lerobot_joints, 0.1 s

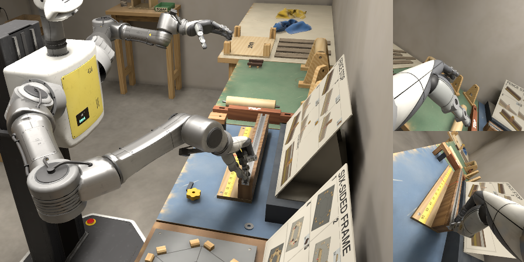R joints 65 65 -56 112 83 -46 -26, 687 -165 92, 42 3 -91, 16 98 11, 0, tips 17 39 134, 18 58 135, 7 49 68, -11 47 60. L joints -56 74 53 139 29 -22 126, 461 479 265, 72 -59 -38, -68 -70 -22, 104, tips 9 10 133, 25 -112 135, 6 -113 135, -11 -113 131. Torso joints 579. Base. Camera 808 -1088 750, -24 84 -49, 97 26 -2
{"right_j1.pos": 64.5, "right_j2.pos": 64.6, "right_j3.pos": -55.6, "right_j4.pos": 112.5, "right_j5.pos": 83.3, "right_j6.pos": -46.5, "right_j7.pos": -25.9, "right_grip.pos": 0, "right_thumb_x.pos": 16.7, "right_thumb_y.pos": 39.4, "right_thumb_z.pos": 133.8, "right_index_x.pos": 17.6, "right_index_y.pos": 58.2, "right_index_z.pos": 135.4, "right_middle_x.pos": 7.0, "right_middle_y.pos": 48.5, "right_middle_z.pos": 68.2, "right_ring_x.pos": -10.8, "right_ring_y.pos": 47.1, "right_ring_z.pos": 60.0, "left_j1.pos": -56.5, "left_j2.pos": 74.3, "left_j3.pos": 52.5, "left_j4.pos": 138.9, "left_j5.pos": 29.3, "left_j6.pos": -22.0, "left_j7.pos": 126.3, "left_grip.pos": 100, "left_thumb_x.pos": 8.8, "left_thumb_y.pos": 9.9, "left_thumb_z.pos": 133.1, "left_index_x.pos": 24.9, "left_index_y.pos": -112.5, "left_index_z.pos": 134.8, "left_middle_x.pos": 6.5, "left_middle_y.pos": -112.5, "left_middle_z.pos": 135.3, "left_ring_x.pos": -11.3, "left_ring_y.pos": -113.2, "left_ring_z.pos": 131.3, "t1.pos": 579.2, "forward.pos": 0.0, "left.pos": 0.0, "turn_left.pos": 0.0}

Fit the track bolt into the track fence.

{"right_j1.pos": 64.7, "right_j2.pos": 64.0, "right_j3.pos": -55.7, "right_j4.pos": 112.6, "right_j5.pos": 82.5, "right_j6.pos": -46.6, "right_j7.pos": -25.0, "right_grip.pos": 0, "right_thumb_x.pos": 15.7, "right_thumb_y.pos": 50.4, "right_thumb_z.pos": 130.8, "right_index_x.pos": 19.4, "right_index_y.pos": 49.1, "right_index_z.pos": 131.5, "right_middle_x.pos": 6.9, "right_middle_y.pos": 47.9, "right_middle_z.pos": 68.4, "right_ring_x.pos": -10.8, "right_ring_y.pos": 46.4, "right_ring_z.pos": 60.2, "left_j1.pos": -56.5, "left_j2.pos": 74.3, "left_j3.pos": 52.5, "left_j4.pos": 138.9, "left_j5.pos": 29.3, "left_j6.pos": -22.0, "left_j7.pos": 126.3, "left_grip.pos": 100, "left_thumb_x.pos": 8.8, "left_thumb_y.pos": 9.9, "left_thumb_z.pos": 133.1, "left_index_x.pos": 24.9, "left_index_y.pos": -112.5, "left_index_z.pos": 134.8, "left_middle_x.pos": 6.5, "left_middle_y.pos": -112.5, "left_middle_z.pos": 135.3, "left_ring_x.pos": -11.3, "left_ring_y.pos": -113.2, "left_ring_z.pos": 131.3, "t1.pos": 579.2, "forward.pos": 0.0, "left.pos": 0.0, "turn_left.pos": 0.0}
